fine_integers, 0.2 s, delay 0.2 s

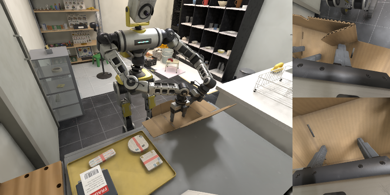R 437 86 815, 0 0 -100, -3 100 0, 84. L 373 217 827, -23 -48 -84, -3 87 -49, 0. Base. Camera 949 -432 1451, -72 40 -57, 47 88 2
43714,8561,81477,-483,31366,4,8418,37348,21652,82740,-415,-28098,7395,0,0,0,0

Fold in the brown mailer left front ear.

43569,8423,80094,-599,31429,3,8401,39378,24447,83810,136,-29449,7930,0,-1,1,0
